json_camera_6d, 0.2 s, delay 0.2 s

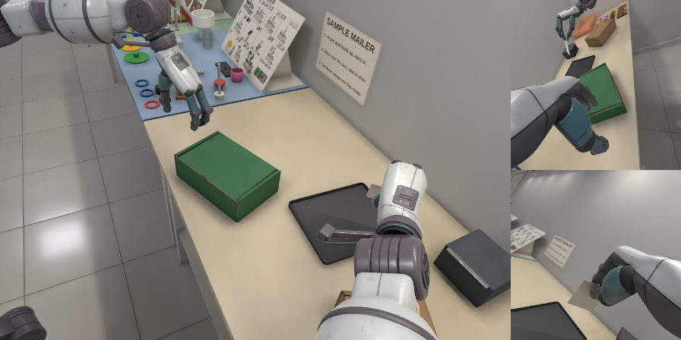R 266 41 704, 24 10 97, 41 -91 0, 0, tips 22 52 152, 30 67 154, 6 70 153. L -194 -146 938, -14 69 71, -83 -47 29, 78, tips 21 -9 153, 30 -107 155, 6 -108 154. Base. Camera 690, 6 -73 -68
{"right": {"position": [0.266, 0.041, 0.704], "rotation": [-0.882, -0.395, 0.258, 0.408, -0.913, -0.004], "gripper": 0.000, "thumb": [0.022, 0.052, 0.152], "index": [0.030, 0.067, 0.154], "middle": [0.006, 0.070, 0.153]}, "left": {"position": [-0.194, -0.146, 0.938], "rotation": [-0.539, 0.552, -0.637, -0.831, -0.473, 0.293], "gripper": 0.078, "thumb": [0.021, -0.009, 0.153], "index": [0.030, -0.107, 0.155], "middle": [0.006, -0.108, 0.154]}, "base": [0.000, 0.000, 0.000]}

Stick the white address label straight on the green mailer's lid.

{"right": {"position": [0.245, 0.033, 0.712], "rotation": [-0.913, -0.355, 0.201, 0.364, -0.931, 0.007], "gripper": 0.000, "thumb": [0.022, 0.057, 0.151], "index": [0.030, 0.061, 0.152], "middle": [0.006, 0.067, 0.151]}, "left": {"position": [-0.193, -0.145, 0.938], "rotation": [-0.539, 0.551, -0.637, -0.831, -0.473, 0.293], "gripper": 0.079, "thumb": [0.021, -0.009, 0.153], "index": [0.030, -0.107, 0.155], "middle": [0.006, -0.107, 0.155]}, "base": [0.000, 0.000, 0.000]}
